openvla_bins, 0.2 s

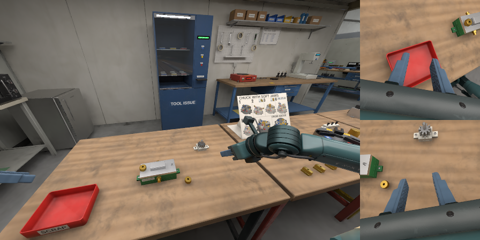R 195 128 480, -28 37 88, 91 -19 37, 44. L -461 170 356, 38 43 82, 91 -3 -41, 38. Base. Camera 506, 0 -89 -46

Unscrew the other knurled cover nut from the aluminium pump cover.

128 128 128 128 128 128 101 140 142 124 114 137 101 88 128 128 128
